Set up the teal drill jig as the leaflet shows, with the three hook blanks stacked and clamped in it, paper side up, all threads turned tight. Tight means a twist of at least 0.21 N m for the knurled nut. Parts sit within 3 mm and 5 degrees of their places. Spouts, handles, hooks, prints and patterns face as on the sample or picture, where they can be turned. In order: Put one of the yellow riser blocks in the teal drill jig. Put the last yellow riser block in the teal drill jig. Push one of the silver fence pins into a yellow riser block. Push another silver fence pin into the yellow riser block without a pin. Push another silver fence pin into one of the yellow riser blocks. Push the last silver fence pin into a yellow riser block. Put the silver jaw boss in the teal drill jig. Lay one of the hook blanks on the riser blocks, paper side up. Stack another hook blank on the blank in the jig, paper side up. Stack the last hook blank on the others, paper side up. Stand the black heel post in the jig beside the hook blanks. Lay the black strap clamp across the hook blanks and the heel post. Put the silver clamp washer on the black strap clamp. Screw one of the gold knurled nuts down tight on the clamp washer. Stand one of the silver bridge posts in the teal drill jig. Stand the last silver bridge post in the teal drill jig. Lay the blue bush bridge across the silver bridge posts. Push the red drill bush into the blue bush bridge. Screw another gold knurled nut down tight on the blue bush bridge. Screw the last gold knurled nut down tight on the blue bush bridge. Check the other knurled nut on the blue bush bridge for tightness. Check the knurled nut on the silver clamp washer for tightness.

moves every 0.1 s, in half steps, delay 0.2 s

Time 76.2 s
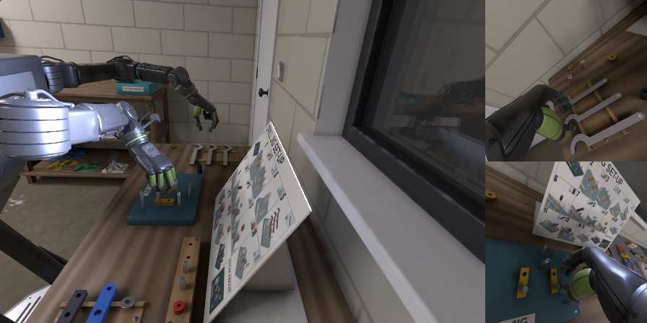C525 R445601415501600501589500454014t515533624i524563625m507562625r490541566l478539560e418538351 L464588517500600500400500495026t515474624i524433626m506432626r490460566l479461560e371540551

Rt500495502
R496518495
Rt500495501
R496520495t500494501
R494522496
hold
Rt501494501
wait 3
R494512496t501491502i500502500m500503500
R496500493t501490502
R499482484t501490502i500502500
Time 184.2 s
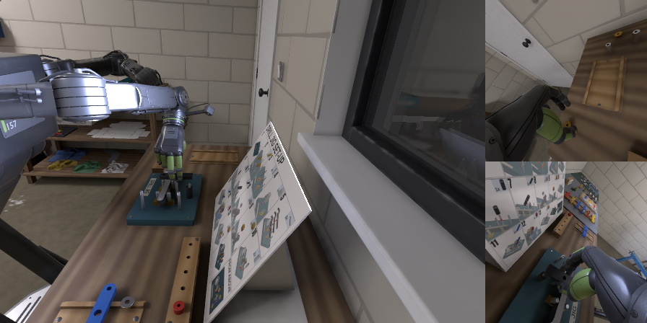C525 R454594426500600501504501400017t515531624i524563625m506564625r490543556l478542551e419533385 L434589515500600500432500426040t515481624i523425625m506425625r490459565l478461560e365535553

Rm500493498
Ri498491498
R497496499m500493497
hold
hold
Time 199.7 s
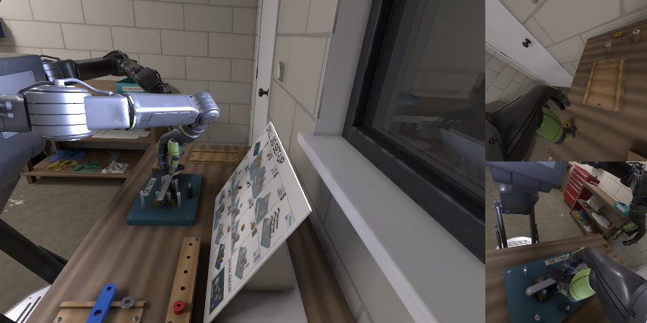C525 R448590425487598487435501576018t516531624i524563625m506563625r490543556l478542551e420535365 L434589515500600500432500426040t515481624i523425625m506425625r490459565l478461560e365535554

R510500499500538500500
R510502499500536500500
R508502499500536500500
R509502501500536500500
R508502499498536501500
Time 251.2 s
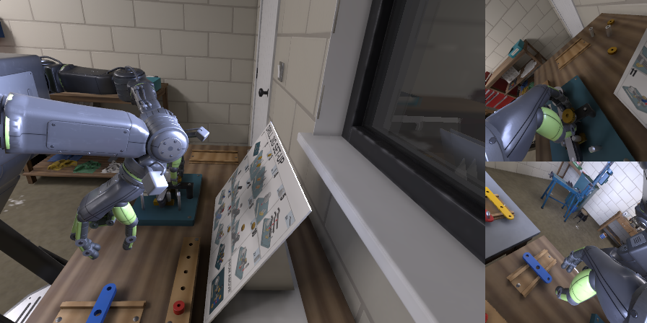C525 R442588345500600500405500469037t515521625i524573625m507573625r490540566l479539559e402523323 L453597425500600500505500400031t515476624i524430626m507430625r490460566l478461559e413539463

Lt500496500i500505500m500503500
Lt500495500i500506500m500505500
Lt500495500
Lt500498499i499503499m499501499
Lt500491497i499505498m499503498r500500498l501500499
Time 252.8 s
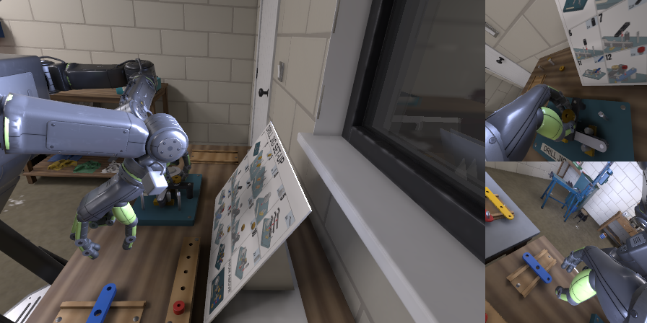C525 R442588345500600500405500469037t515521625i524573625m507573625r490540566l479539559e402524323 L453597425500600500414500450023t515472624i524435626m506434625r490459557l479460552e414534487

L496498501499608503500
L496498501498604501500r500498499e476502584
L496498501497600499500t500488497m500505498
L496498499498592501500t500487497i499507498
L496498499498580501500t501485496i499508498m500506498
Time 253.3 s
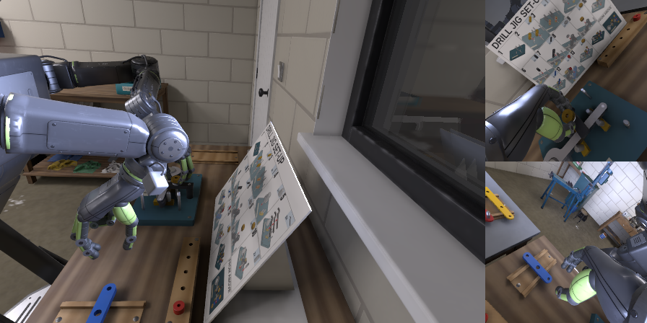C525 R443588345500600500405500469037t515521625i524573625m507573625r490540566l479539559e402524323 L453597425499600501406499535023t515472624i524435625m506433625r490458556l478459551e410534506

L497498499499572498500
L498498501499570498500t501488497i499506498m500505498
L498498501500570500500t501490498i499504499m500504499
L499498498500570500500e504560488
L497498499500576500500m500503499
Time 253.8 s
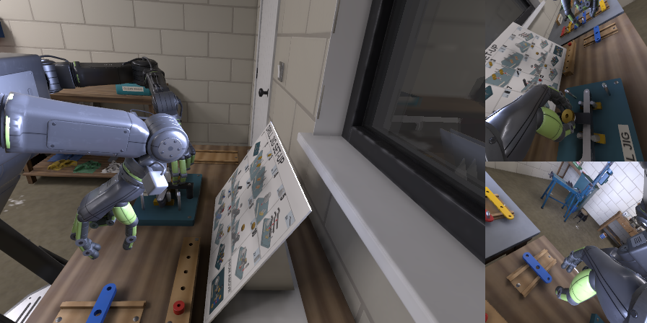C525 R442588345500600500405500469037t515521625i524573625m507573625r490540566l479539559e402523323 L453597425500600501453499588023t515472624i524435625m506434625r490457556l478459551e407537514

L498500501500586500500t500487497i500505499m500503499
L498500501500594500500t500485496i500506499m500504499
L498500501500602500500t499484495i499507498m500505498
L497500499500602500500
L496498499500586500500
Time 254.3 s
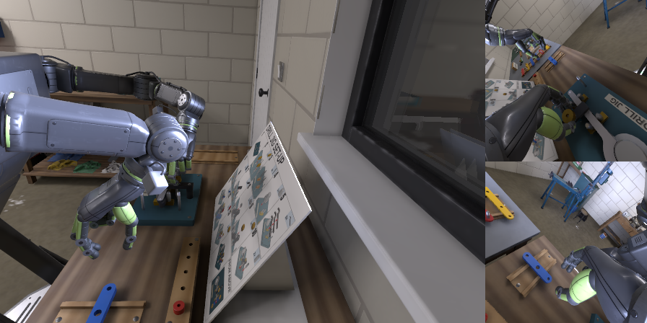C525 R442588345500600500405500469037t515521625i524573625m507573625r490540566l479539559e403523323 L453597426500600500537500593022t516472624i524435625m506434625r490457556l478459551e412549499

L496498499502562499500
L496498499502534499500
hold
hold
Lt498485496m500504499
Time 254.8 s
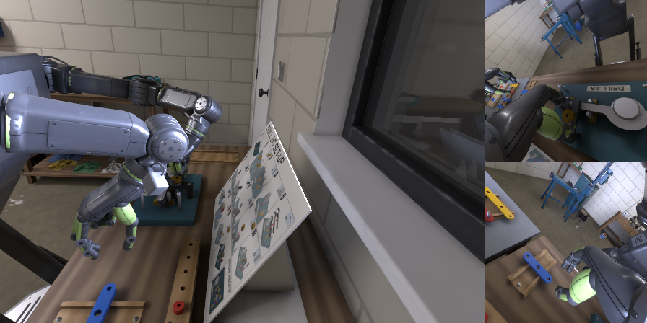C525 R443588345500600500405500469037t515521625i524573625m507573625r490540566l479539559e403523323 L453597425500600499575501566022t516472624i524435625m506435624r490457556l478459551e414549484

L496498499502498499500t499493498i500503499m500502499
Lt500501500i500499500m500499500
L497498499502496499500t500502500i500497500m500498500
L498498501502492499500t500502500m500497500
L496498501502476499500i500498500m500498500
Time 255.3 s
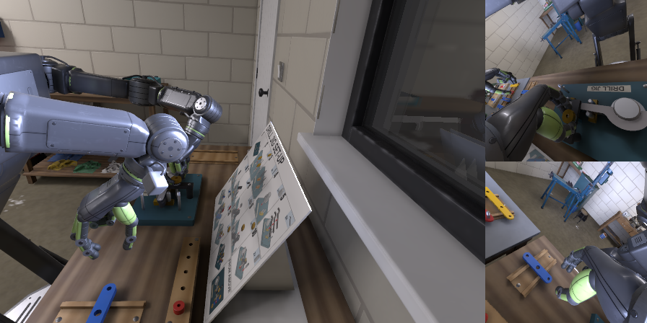C525 R442588345500600500405500469037t515521625i524573625m507573625r490540566l479539559e402523323 L453597425500600499574500567025t516474624i524434625m506434624r490457556l478459551e414549484

L495498504502454499500e494504557
L496496506500426500500
L498494505500404500500
L497494503499402498500e474488591
L496496501497406499500i500499500r500502502l500501502e480468570
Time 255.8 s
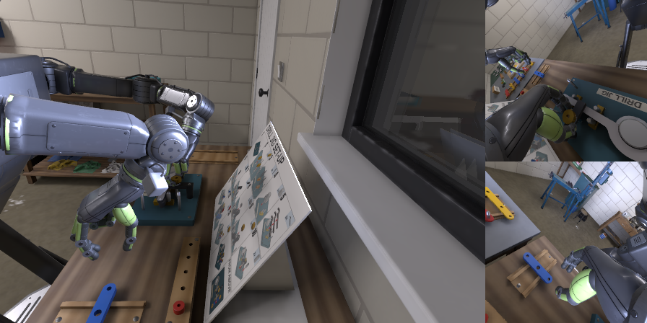C525 R442588345500600500405500469037t515521625i524573625m507573625r490540566l479539559e402523323 L453597425500600501530499595029t516476624i524432625m506432624r490457556l478459551e411550501

L497496499497414499500t499500500i500498500m500499501r500502506l500502505
L497496499498422501500r500500505l500501504e489454531
L498496501498426501500r500501503
L496496501498428501500m500499500r500500502l501500502e496474508
Re503500503 L496496499500426500500e501514497
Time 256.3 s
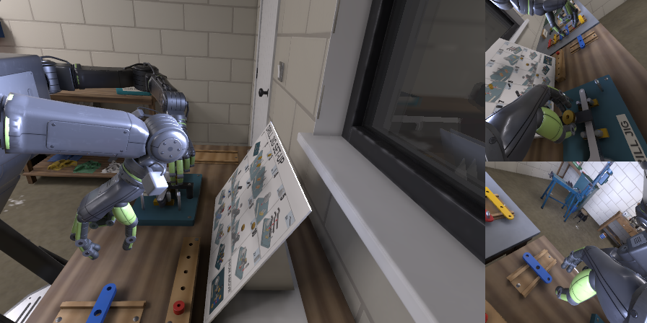C525 R442588345499600500405500469037t515521625i524573625m507573625r490540566l479539559e402523323 L453597425500600501461499592031t515476624i524430625m506431625r490459561l478460555e408542513

Re503500503 L498498501500424500500r500500502l500500502e506530487
L501496502500416500500r500500502l500500502
L501498502500404500500
L500496500500396500500r500500502
L497498499500394500500l500500501e525502420
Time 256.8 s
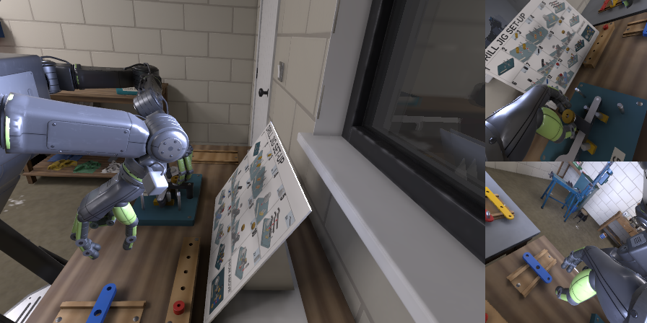C525 R442588345500600500405500469037t515521625i524573625m507573625r490540566l479539559e402524323 L452597425499600500410499543031t515476624i524430625m506430625r490459564l478460558e408542511

L498498501502392499500r500501501
L501500502502390499500l500501501e518510399
L496502501503390501500e513490396
Re500508500 L497500503503392501500e508466398
L497498503502392499500e501482404
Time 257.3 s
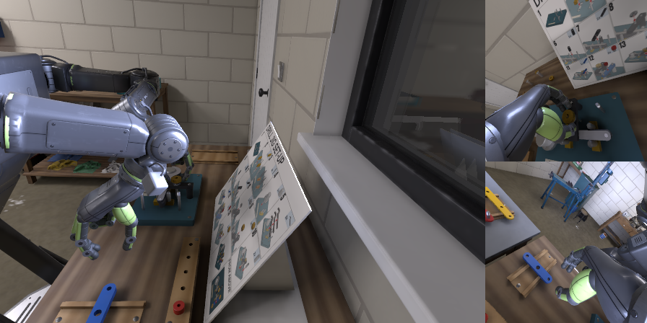C525 R443588345500600500405500469037t515521625i524573625m507573625r490540566l479539559e403523323 L453597425499600499420499440031t515476624i524430625m506430625r491460566l478461560e415542485

L499496503499390498500
L497502503500406500500e492508427
L497502503500430500500e493488441
L499496503500456500500
L499496503500482500500
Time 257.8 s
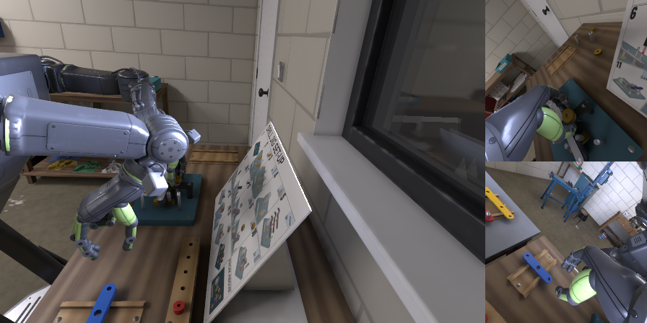C525 R442589345499600500405500469037t515521625i524573625m507573625r490540566l479539559e403524323 L453598425500600500491500400031t515476624i524430625m506430625r491460566l478461560e414541467

hold
L497498503
hold
Li500501500m500501500
Lt500496500i500504500m500505500
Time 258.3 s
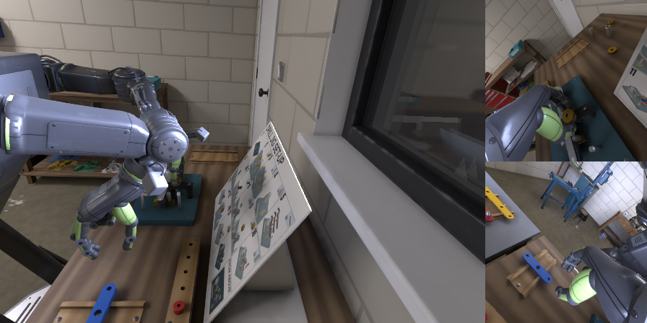C525 R442588345500600500405500469037t515521625i524573625m507573625r490540566l479539559e403523323 L453597425500600500504500400031t515476624i524430625m506430625r491460566l478461560e413540463

Li500504500
Lt500496500i500504500m500502500
Lt500501500i499500500
Lt500494498i499503499m500504498r500500499l501499499
Lt501487497i499505499m500507498r500500497l501500497
Re504502505 L496498501500514500500t501489498l501500497e501490502
L496498501500536500500r500500497l501500497
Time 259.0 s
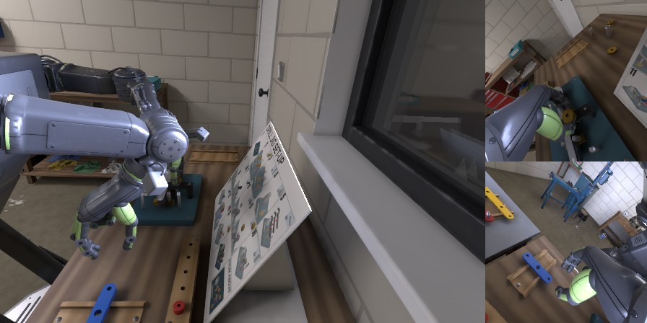C525 R442588345500600500405500469037t515521625i524573625m507573625r490540566l479539559e403523323 L453597425500600500504500400024t515473624i523434625m507433625r491460565l479461559e413540463

L497498503498564501500t500491498i499506499r500500497l501500497e508496544
L498500501498588501500
L498500501500604500500r499500497l500500498e506490574
L498498501500608500500
L496500501498608501500t500489497i500506498m499507497r500499497l500499498
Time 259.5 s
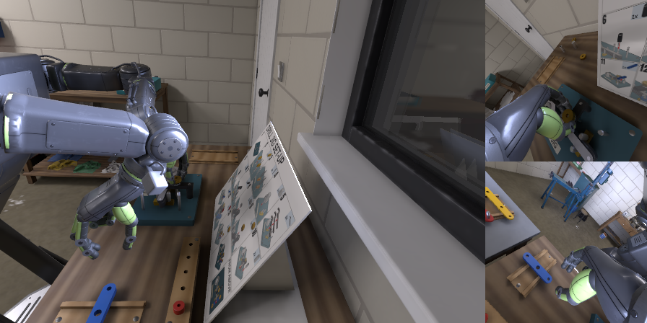C525 R442588345500600500405500469037t515521625i524573625m507573625r490540566l479539559e403523323 L453597425500600500452500412023t516472624i523434626m507433626r491460561l480461555e414537472

L496500501498608501500t500487496m499508497r500499498
L496498499500608500500t499490497i500504498m500506498l500499498
L496498499500608500500t499488497i499505499r500499499
L496500499498606501500t500490497i499504499l500499499
L496500501498602501500r500499499e476502572
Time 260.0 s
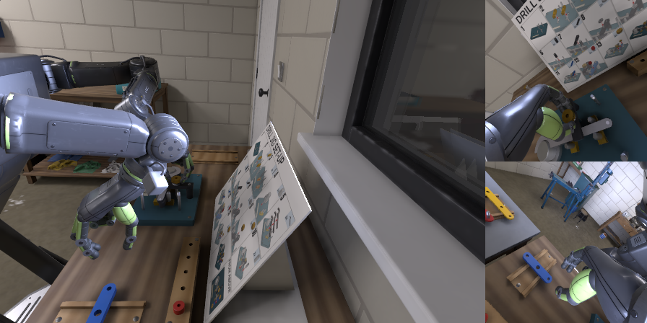C525 R443588345500600500405500469037t515521625i524573625m507573625r490540566l479539559e402523323 L453598425499600501400499504023t515472624i524434625m506433625r490459557l479460552e412534501

L496498501498594501500t501488497i500505499m500507498r499499499l500499499
L496500501500582500500t501487496i499506498m500508497r499499499
L497500499497574499500t501485496i499507498m499509497r499498499
L497498499497570499500
L498498501500570500500r500499500
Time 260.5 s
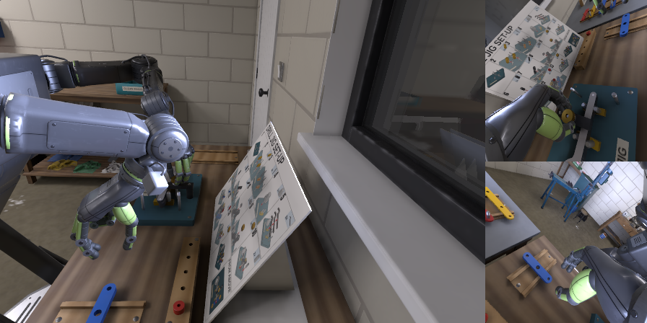C525 R442588345500600500405500469037t515521625i524573625m507573625r490540566l479539559e402523323 L453598425500600501430499572023t515472624i523435625m506434625r490458556l478458551e408534512

L498498501500570500500t501486497i500505499m500507498e505554490
L498500501500574500500t500490497i500503499m501505498e509570476
L498500501500582500500t500488497
L498500501500592500500t500485496i499505499m500506498
L498500501500602500500t500484496m500507498
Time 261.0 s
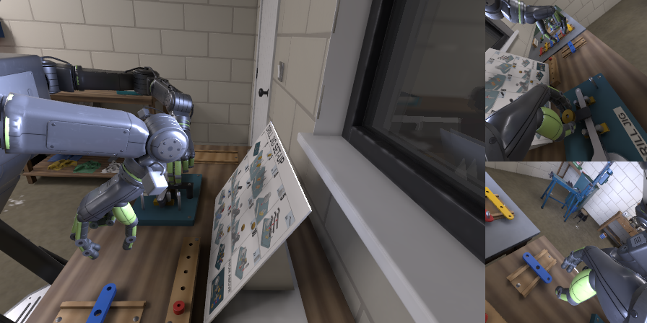C525 R442588345500600500405500469037t515521625i524573625m507573625r490540566l479539559e402524323 L453597425500600500497500600023t516473624i524435625m506434625r490457556l478458550e409548509

L497500499500604500500
L496500499502588499500i499506498
L496498499502566499500t499484495
L496498499502538499500
L496498499502516499500
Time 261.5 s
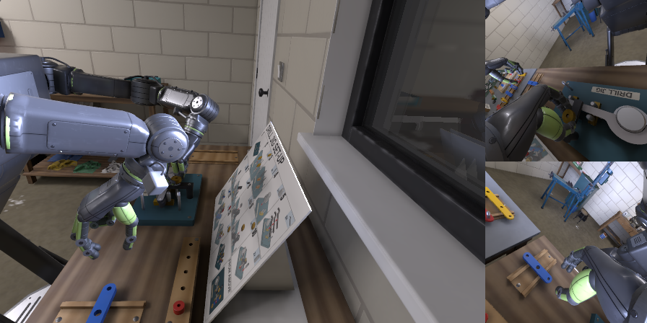C525 R443588345500600500405500469037t515521625i524573625m507573625r490540566l479539559e402524323 L453598425500600499571500571023t516473624i524435625m506435625r490457556l478458550e414550486

L496498501502504499500
hold
Lt498487497i499504499m500505498
Lt499495499i500502500m500502499
L496500499502498499500t500501500i500499500m500499500
L496500501502496499500t500503500i500497500m500497500
L498500501502492499500e501494502
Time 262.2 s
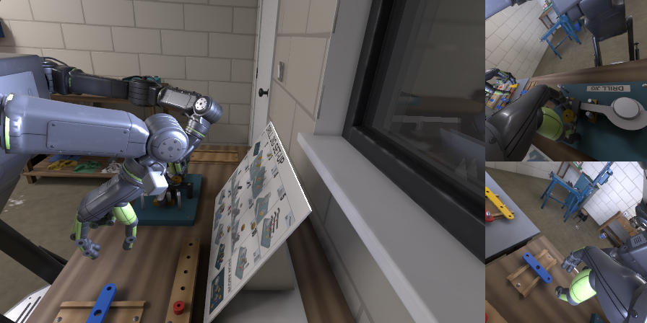C525 R442588345500600500405500469037t515521625i524573625m507573625r490540566l479539559e402524323 L453598425500600499575500566023t516473624i524435625m507435625r490457556l478458550e414549483

L499498503502476499500
L497496503500456500500
L496496506499428498500
L496496506499406498500e481500599
L497494503499402498500
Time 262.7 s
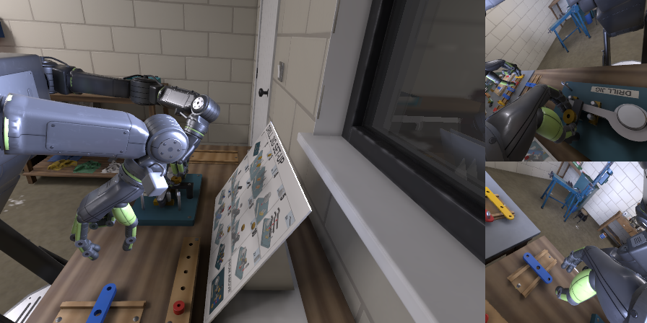C525 R442588345500600500405500469037t515521625i524573625m507573625r490540566l479539559e402523323 L453598425500600500562500579030t516477624i524432625m507432625r490457556l478458550e414549490

L496494501500406500500m500498500r500501502l500501501e478472571
L497494499498414501500i500499500r500500504l501502505e482458553
L497496499497422499500t499500500i500498500r500501504l500501504
L498498501497426499500r500503504l501502504
L496496501498428501500r500502504l500501504e496474508
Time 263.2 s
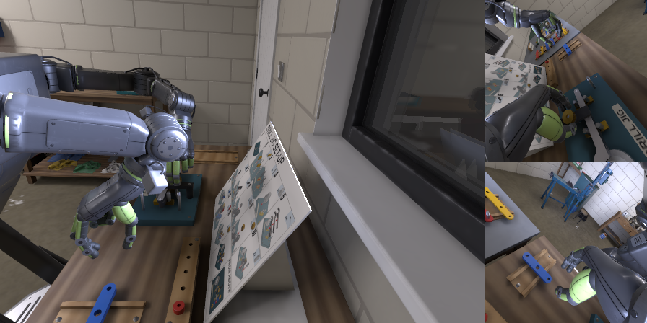C525 R442588345500600500405500469037t515521625i524573625m507573625r490540566l479539559e402523323 L453597425500600501475499597031t516476624i524432625m507430625r490457559l478460554e408542513

Re504498505 L496496501501428502500r500501505l501501504e502492495
L498496501500426500500
L500494500499416498500
L498502501500406500500r500500501
L500498500500398500500e524498435
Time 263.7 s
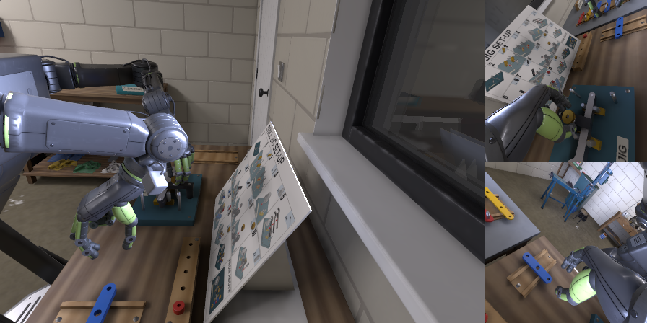C525 R442588345500600500405500469037t515521625i524573625m507573625r490540566l479539559e403523323 L452597425500600500419499559032t515477624i524430625m507430625r490460565l479461559e408538511

L500496500500394500500
L500496500502390499500l500500501
L498498501502390499500e520512402
L499500503502390499500e513508401
L499500503501392502500e507500403
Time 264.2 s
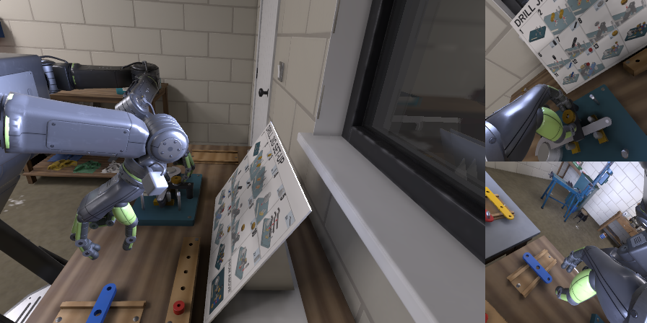C525 R442588345500600500405500469037t515521625i524573625m507573625r490540566l479539559e402523323 L453597425500600500403499478032t515477624i524430625m507430625r490460566l479461559e413539495

L497500503501392502500e500504407
L497498503500392500500e496512408
L496502501500404500500e493502422
L497500503502426499500e491490437
Re503502503 L497498503501454497500e492488458
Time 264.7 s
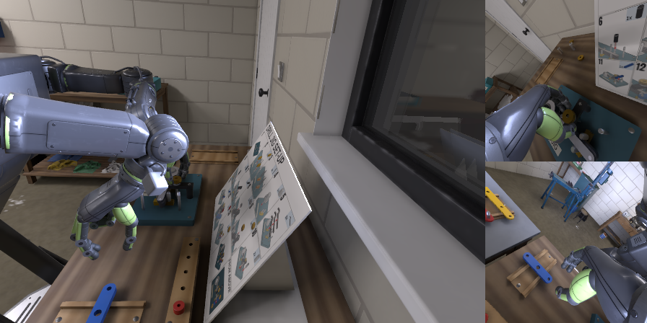C525 R442588345500600500405500469037t515521625i524573625m507573625r490540566l479539559e403523323 L453597425500600499467499406032t515477624i524430625m507430625r490460566l479461560e414541471

L497498503499480498500
L499498503
hold
hold
L496498501500500500500
